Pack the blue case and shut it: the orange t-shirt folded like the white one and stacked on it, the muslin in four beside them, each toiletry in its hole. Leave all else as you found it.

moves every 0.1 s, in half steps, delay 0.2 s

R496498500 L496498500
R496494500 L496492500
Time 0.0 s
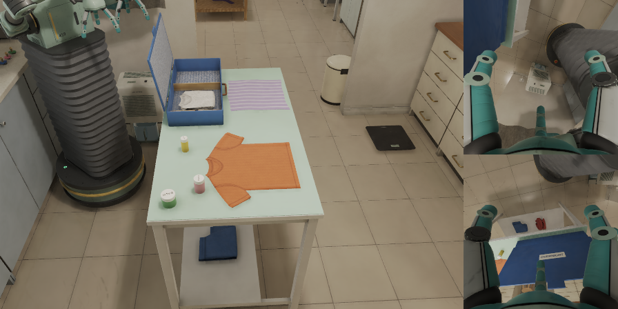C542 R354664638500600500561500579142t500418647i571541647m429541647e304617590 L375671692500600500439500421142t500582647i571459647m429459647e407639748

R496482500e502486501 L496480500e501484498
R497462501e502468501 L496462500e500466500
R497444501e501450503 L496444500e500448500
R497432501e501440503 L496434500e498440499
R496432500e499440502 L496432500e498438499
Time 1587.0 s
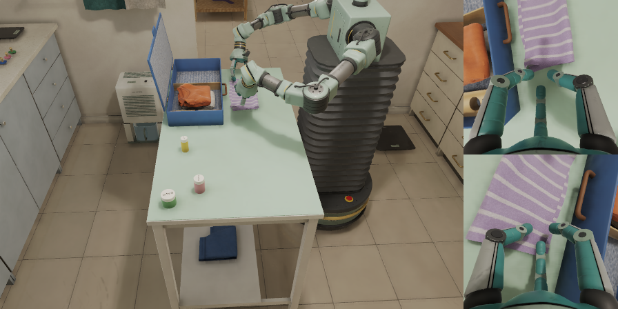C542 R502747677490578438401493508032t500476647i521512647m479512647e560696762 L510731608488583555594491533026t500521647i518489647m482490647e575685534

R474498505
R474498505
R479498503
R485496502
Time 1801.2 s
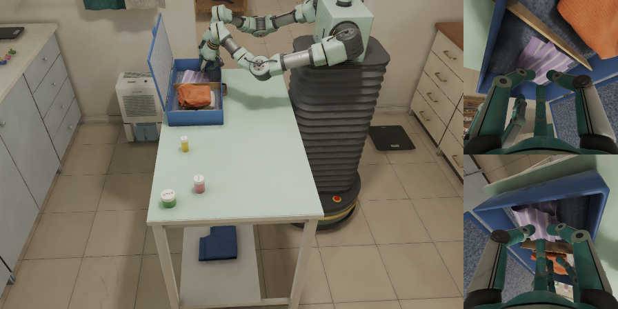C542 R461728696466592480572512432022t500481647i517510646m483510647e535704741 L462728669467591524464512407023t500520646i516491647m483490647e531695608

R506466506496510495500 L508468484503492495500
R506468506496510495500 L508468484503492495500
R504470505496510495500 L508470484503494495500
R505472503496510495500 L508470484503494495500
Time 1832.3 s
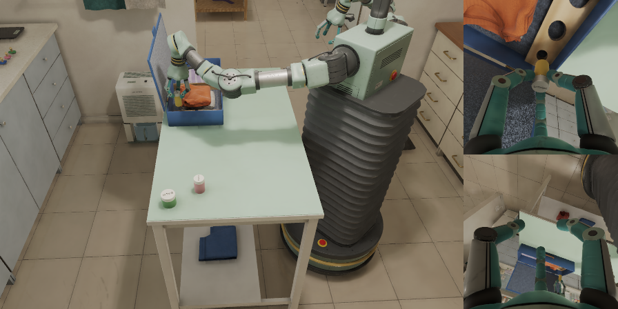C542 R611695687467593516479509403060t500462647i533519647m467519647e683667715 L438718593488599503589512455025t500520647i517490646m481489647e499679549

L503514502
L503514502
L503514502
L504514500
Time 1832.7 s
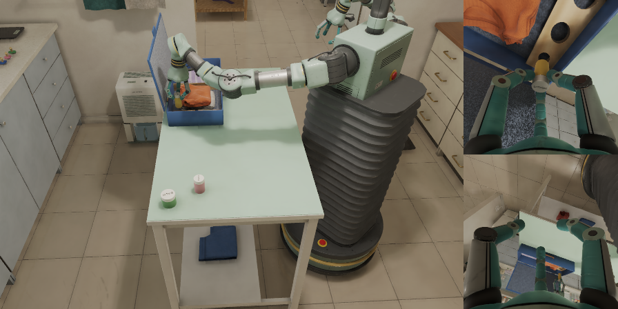C542 R611695687467593516479509403060t500462647i533519647m467519647e683667715 L438721594488599503589512455025t500520647i517490646m481489647e499681551

L503514499
L503512499t500493497i494503498m508506496
L503512499
L503512499
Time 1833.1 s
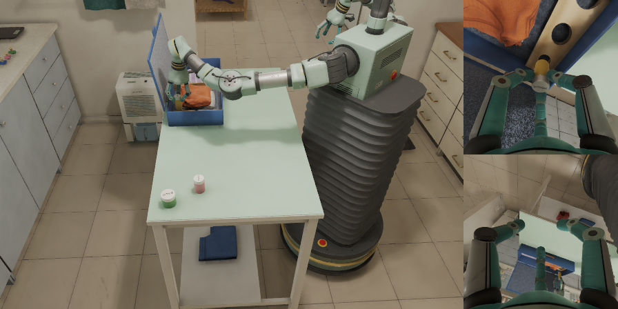C542 R611695687467593516479509403060t500462647i533519647m467519647e683667715 L438724595488599503588512455025t500520647i517490646m481489647e499682551

L503510499
L503506499
hold
hold
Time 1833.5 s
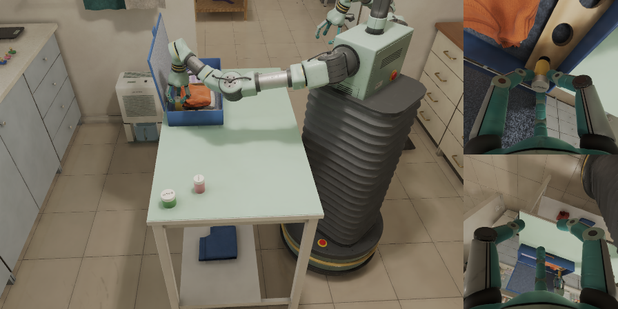C542 R611695687467593516479509403060t500462647i533519647m467519647e683667715 L438727595488599503589512455025t500520646i517490647m481489647e499684551

hold
L504500498
L505502496497500501500
L503506495496500502500e503510511
L503506495
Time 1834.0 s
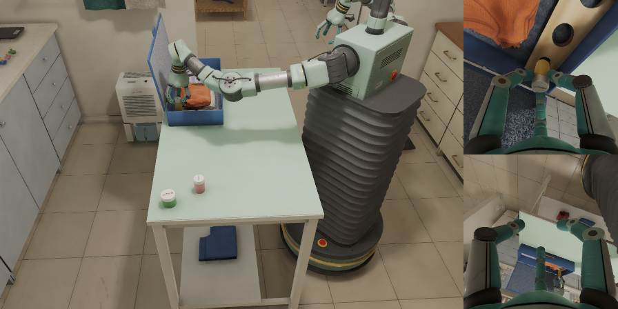C542 R611695687467593516479509403060t500462647i533519647m467519647e683667715 L438727595488599503589512455025t500520646i517490647m481489647e499684551

L504508498496500502500
L504508498
L503508499
L504508498499500502500
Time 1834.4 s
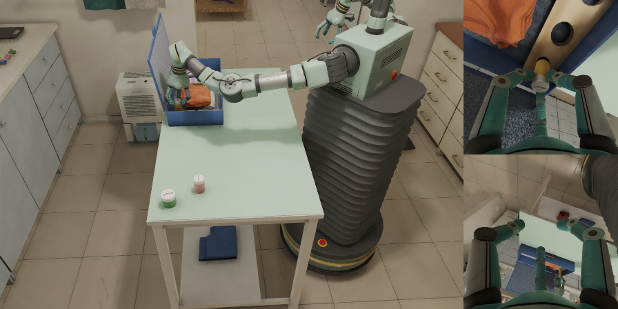C542 R611695687467593516479509403060t500462647i533519647m467519647e683667715 L438729594487599501588512455025t500520646i517490647m481489647e500685551

L504508498
L504506498
L503504499
hold
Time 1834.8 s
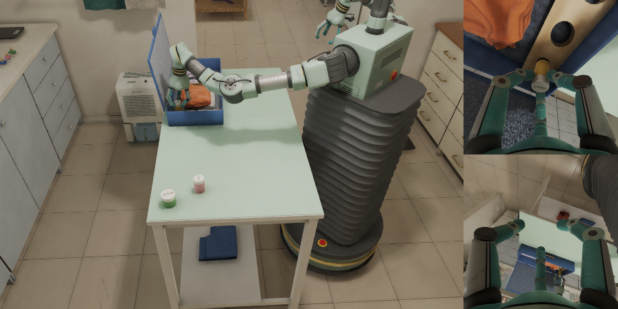C542 R611695687467593516479509403060t500462647i533519647m467519647e683667715 L438731594486599500588512455025t500520646i517490647m481489647e500687551

hold
hold
hold
hold
hold
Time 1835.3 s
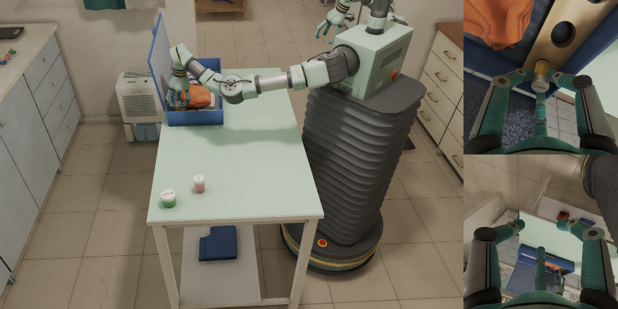C542 R611695687467593516479509403060t500462647i533519647m467519647e683667715 L438732594486599500588512455025t500520646i517490647m481489647e500687551

L503498499
L503500499
hold
L504502500
L504502500
L504504500
L503504499
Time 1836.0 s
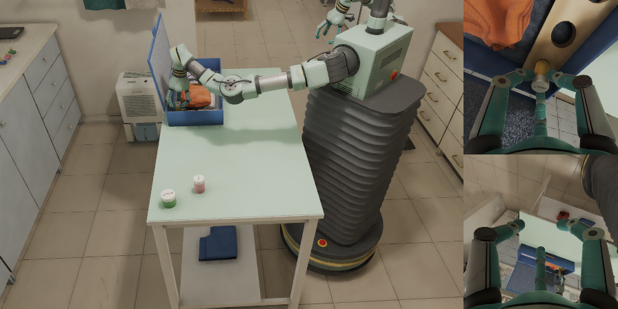C542 R611695687467593516479509403060t500462647i533519647m467519647e683667715 L438732594486599500588512455025t500520646i517490647m481489647e500687551

L504504498
hold
hold
hold
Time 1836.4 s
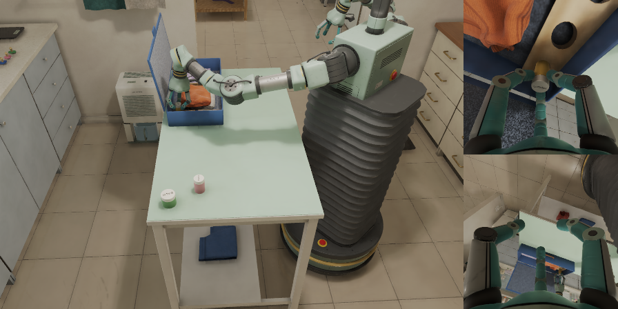C542 R611695687467593516479509403060t500462647i533519647m467519647e683667715 L438734594486599500588512455025t500520646i517490647m481489647e500688551

L503500499
L503504499
L503508499
L503510499
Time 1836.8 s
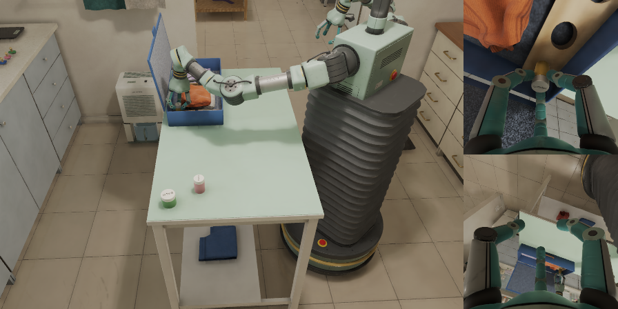C542 R611695687467593516479509403060t500462647i533519647m467519647e683667715 L438734594486599500588512455025t500520646i517490647m481489647e501688551

L504512498
L504512498
L504510498t500494498i493504497
L503508499
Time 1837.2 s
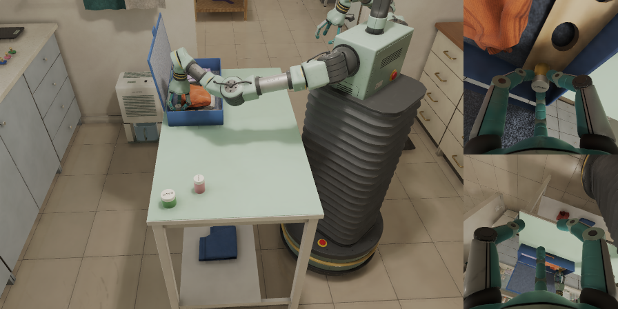C542 R611695687467593516479509403060t500462647i533519647m467519647e683667715 L438737594486599500588512455025t500520646i517490647m481489647e501689551

L503506499
hold
hold
L504500500
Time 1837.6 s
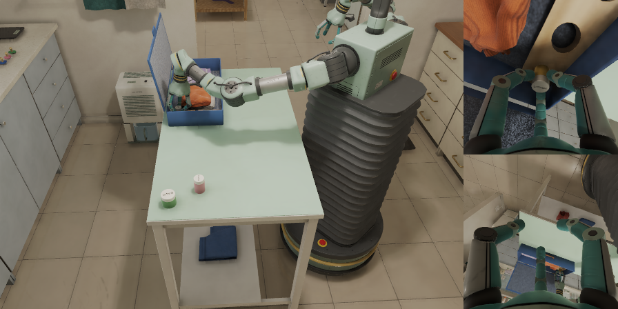C542 R611695687467593516479509403060t500462647i533519647m467519647e683667715 L438738594486599500588512455025t500520647i517490646m481489647e501690551

Lt500492496i492504496m510506495
Lt500491496i490505496m512507494
hold
hold
L503500499t500496499i495503498m506504498
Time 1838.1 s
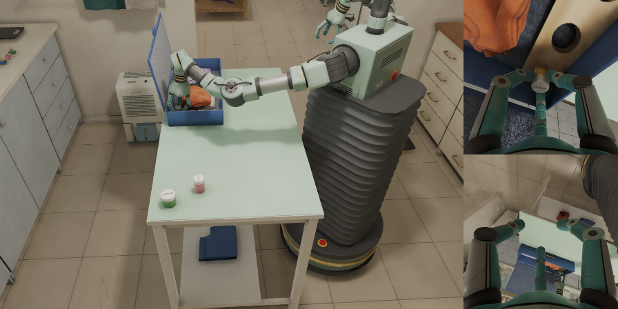C542 R611695687467593516479509403060t500462647i533519647m467519647e683667715 L438738594486599500588512455025t500519646i516490646m481489646e501690551

Lt500501500i500500499m500500501
Lt500501500i501499500m499499500
Lt500503500i502499500m498499500
Lt500503500i503498500m498498499
hold
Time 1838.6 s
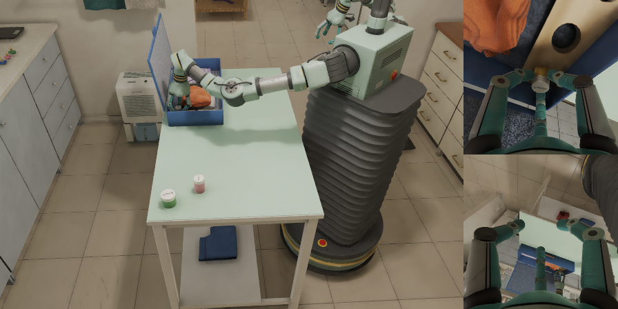C542 R611695687467593516479509403060t500462647i533519647m467519647e683667715 L438739594486599500588512455028t500521647i518489646m479488647e501690551

L504496498i502499500
Lt500501500i502499500m500501500
Lt500501500
Lt500501500
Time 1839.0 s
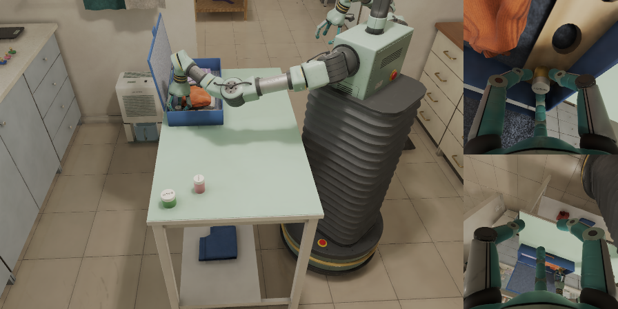C542 R611695687467593516479509403060t500462647i533519647m467519647e683667715 L438739594486599500588512455033t500524647i520488646m478486646e501690551

Lt500501500
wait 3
L503486499
L503476499
L503466499
L504458498
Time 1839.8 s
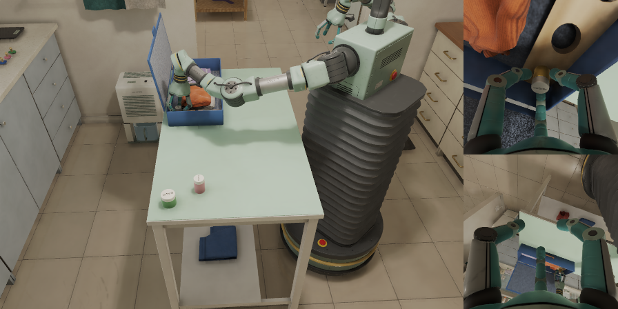C542 R611695687467593516479509403060t500462647i533519647m467519647e683667715 L438738594486599500588512455035t500525647i521487646m478487646e501690551

L506454499501500498500
L508450498503500499500
L513450499504500498500
L515452495504500498500
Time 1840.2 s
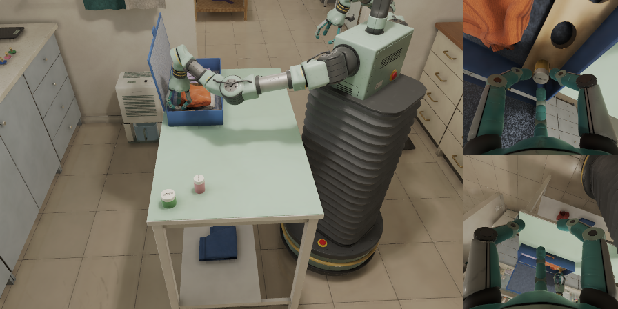C542 R611695687467593516479509403060t500462647i533519647m467519647e683667715 L438732594487599500588512455035t500525647i521487646m478487646e500688551

L518458494
L518466494
L514476497
L508486498501500498500
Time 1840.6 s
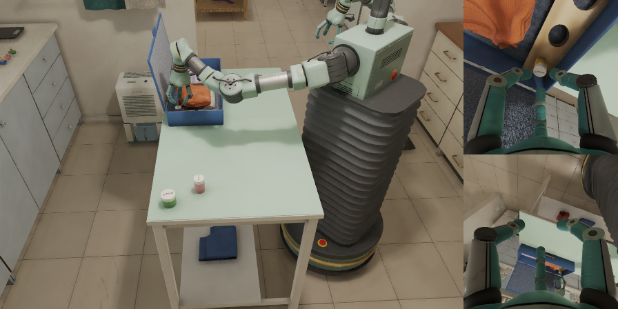C542 R611695687467593516479509403060t500462647i533519647m467519647e683667715 L440725594488599502589512455035t500525647i521487646m478487646e500685549

hold
hold
hold
L507492493499504502500t500509500i508496500m493496500
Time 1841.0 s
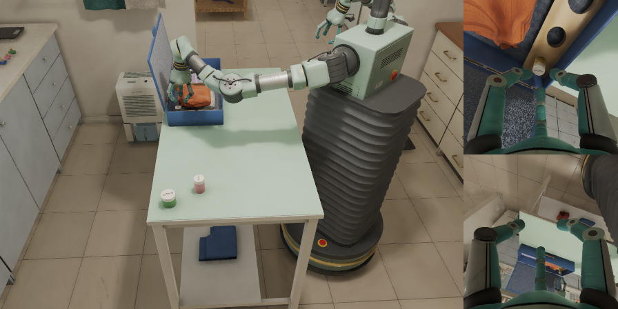C542 R611695687467593516479509403060t500462647i533519647m467519647e683667715 L441723593488599502589511455035t500525647i521487646m478487646e499684548

L513488487499508502500t500517500i515492500m486492500
L515482479499512502500
L518480476499512502500
L520478472498514503500
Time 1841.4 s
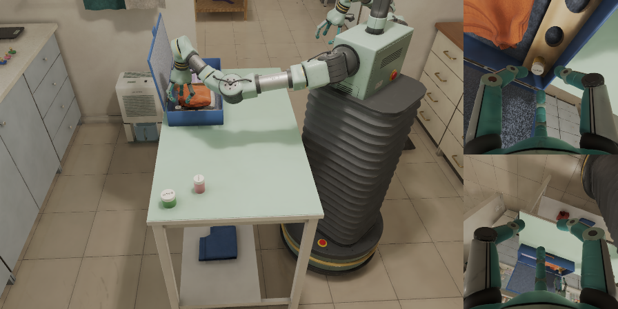C542 R611695687467593516479509403060t500462647i533519647m467519647e683667715 L441722592488599502587512453056t500537647i531482646m469482647e499684547

L520478468496516502500
L521478463496516502500
L520478461496518502500
L519480455496518502500
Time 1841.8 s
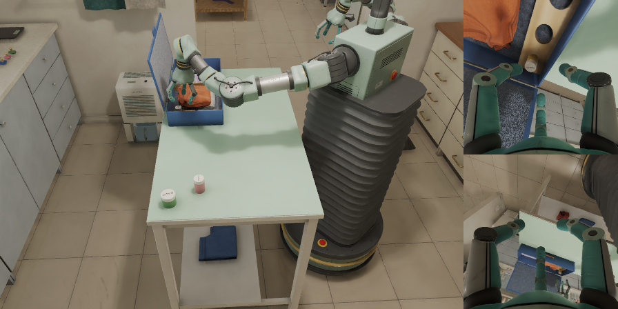C542 R611695687467593516479509403060t500462647i533519647m467519647e683667715 L444719588486599502583512446068t500542647i536479646m464479646e500683540

L518482452496520502500
L514486447494522501500
L511490441494526501500
L509494433493532500500
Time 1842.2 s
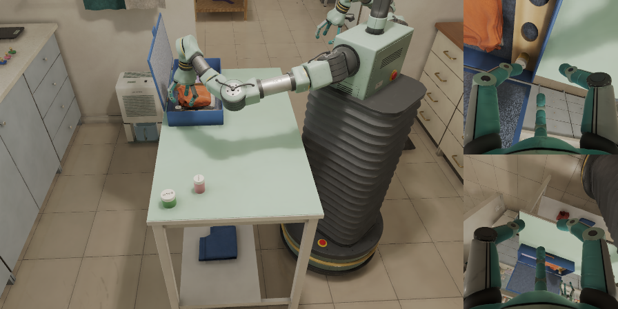C542 R611695687467593516479509403060t500462647i533519647m467519647e683667715 L446717581485599501577512437068t500542647i536479646m464479646e501682532

L507496424493536500500
L507498417491540499500e517500447
L508498408491542499500e522504443
L508500401488544500500e526498436
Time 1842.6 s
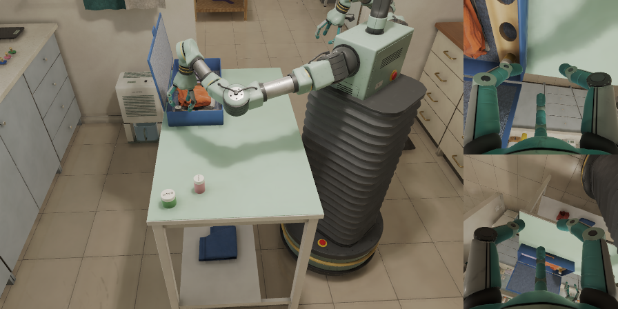C542 R611695687467593516479509403060t500462647i533519647m467519647e683667715 L447716570485599500564510424068t500542647i536479646m464479646e503681523

L507500394488544500500
L506502388488544500500
L508502385489546498500
L508502382489546498500
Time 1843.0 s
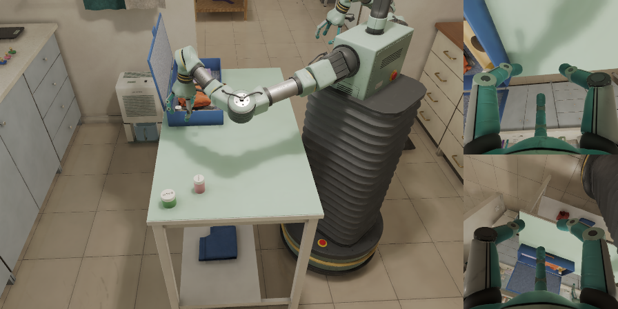C542 R611695687467593516479509403060t500462647i533519647m467519647e683667715 L448717554485599498544505410068t500542647i536479646m464479646e507680512

L508502382489546498500
L508502385491546499500
L508502389490548501500
L507500394490548501500
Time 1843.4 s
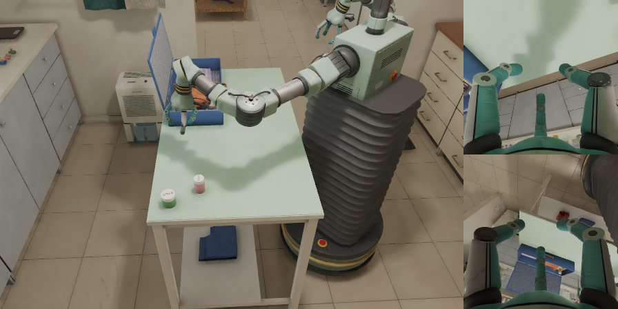C542 R611695687467593516479509403060t500462647i533519647m467519647e683667715 L448718535485599496519499402068t500542647i536479646m464479646e514673499

L504500399490548501500
L504502403491544499500
L502506407492542497500
L501510411492542497500
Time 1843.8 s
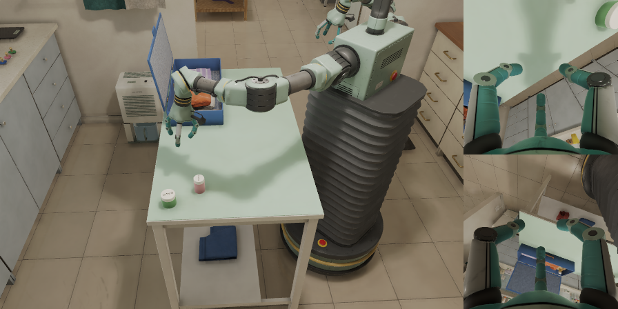C542 R611695687467593516479509403060t500462647i533519647m467519647e683667715 L449719517484599495493494400068t500542647i536479646m464479646e521654490

L499514415492540497500
L500516417490540496500
L498516421492538497500
L495518424492538497500
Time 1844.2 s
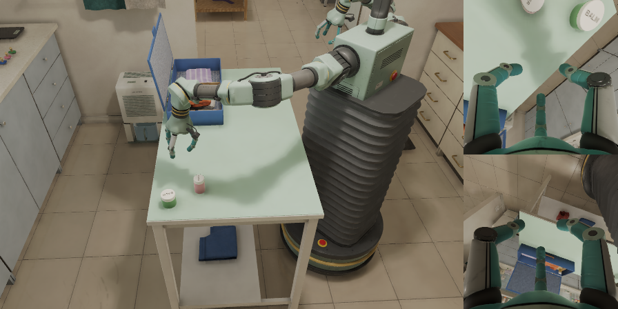C542 R611695687467593516479509403060t500462647i533519647m467519647e683667715 L448721503484599494470490405068t500542647i536479646m464479646e524649487

L495520429492536497500
L495520433492534497500
L494520435492532497500
L493520439492532497500
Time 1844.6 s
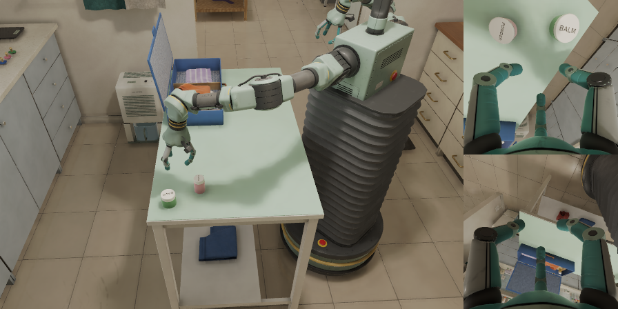C542 R611695687467593516479509403060t500462647i533519647m467519647e683667715 L447725491485599494451487414068t500542647i536479646m464479646e525651486

L493522444494530499500
L492520448494528499500
L493520451494526499500
L494518456494526499500
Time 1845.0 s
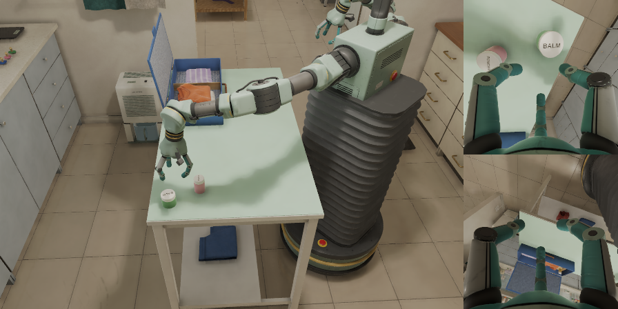C542 R611695687467593516479509403060t500462647i533519647m467519647e683667715 L445729481485599493436485424068t500542647i536479646m464479646e523655487

L495516459494524499500
L496516462496522500500
L495514466496518500500
L499508476497512498500
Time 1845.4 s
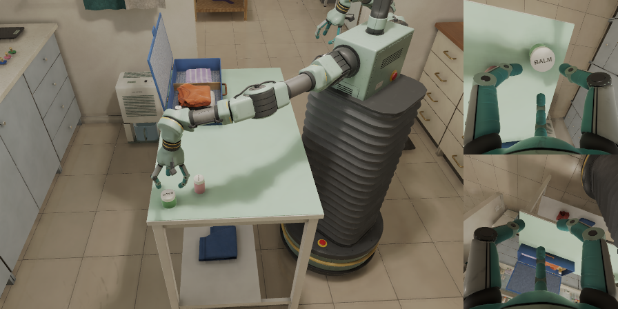C542 R611695687467593516479509403060t500462647i533519647m467519647e683667715 L444732473485599492426483435068t500542647i536479646m464479646e521659488

hold
hold
hold
hold
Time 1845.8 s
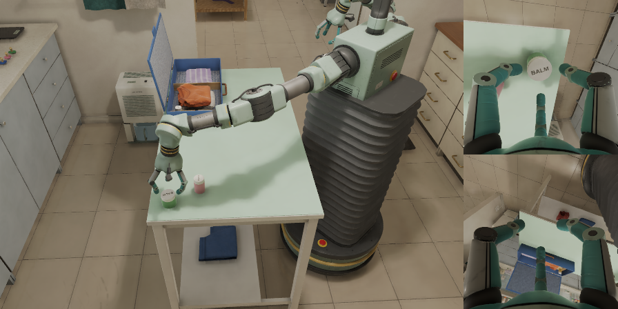C542 R611695687467593516479509403060t500462647i533519647m467519647e683667715 L443734470486599491422483440068t500542647i536479646m464479646e519664491

L503506499t500497500i498502500m502501500
L502514497t500496499i496503499m504502499
L501522494t500497500i498501500m502501500
L501524494t500497500i496502500m504502500
L503526495t500500501i500500501m500500501
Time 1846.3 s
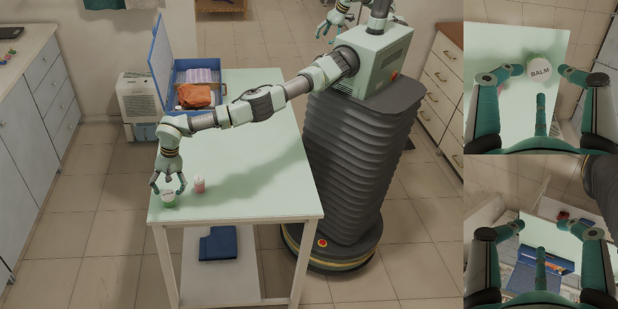C542 R611695687467593516479509403060t500462647i533519647m467519647e683667715 L443735469486599491422483440062t500539646i534481646m466481646e519665491

L502524497t500501500
L503524499
L503522499
L504518500
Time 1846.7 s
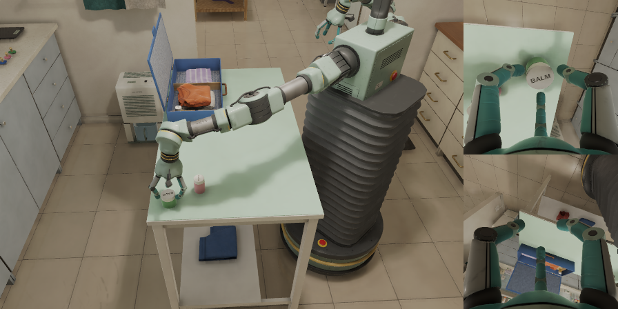C542 R611695687467593516479509403060t500462647i533519647m467519647e683667715 L442740469486599491422483440061t500539647i533481647m467481647e518668493

L504516500
hold
hold
L504498500
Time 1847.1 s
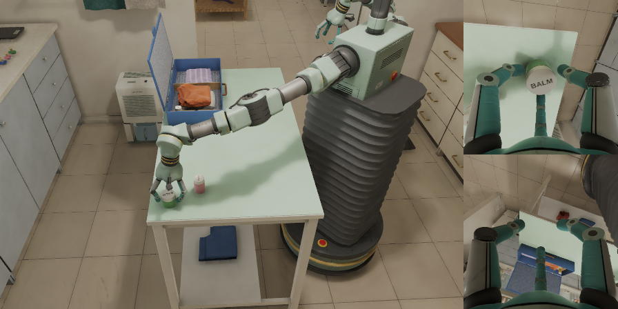C542 R611695687467593516479509403060t500462647i533519647m467519647e683667715 L442744469486599491422483440062t500539646i533481647m467481647e517670494

hold
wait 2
Lt500495500i495503500m505503500
hold
Lt500495500i495503500m505503500
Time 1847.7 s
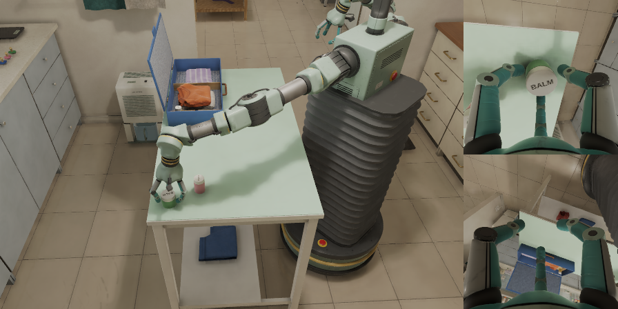C542 R611695687467593516479509403060t500462647i533519647m467519647e683667715 L442744469486599491422483440061t500539646i533481647m467481647e517671494

Lt500495500i495503500m505503500
Lt500495500i495503500m505503500
Lt500499500i498501499m502501499
Lt500496498i493504497m507504497
Lt500491497i488507495m512507495
